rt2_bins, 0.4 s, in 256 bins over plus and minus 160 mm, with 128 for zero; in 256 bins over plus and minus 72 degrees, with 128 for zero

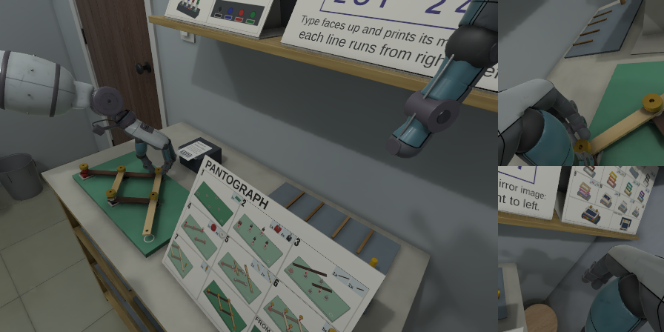R 590 -99 522, 0 -1 -100, 87 -50 0, 119, tips 21 -14 152, 30 130 154, 6 130 155. L 512 618 67, 0 0 -100, -89 46 0, 16, tips 22 -40 153, 33 -77 154, 8 -76 154. Base. Camera 334 -136 609, 48 66 -58, 83 -56 6

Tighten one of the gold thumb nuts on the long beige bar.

0 128 128 128 128 128 128 0 128 128 128 128 128 128 128 128 128 129 129 128 128 127 72 252 128 128 128 128 128 128 128 128 128 128 128 128
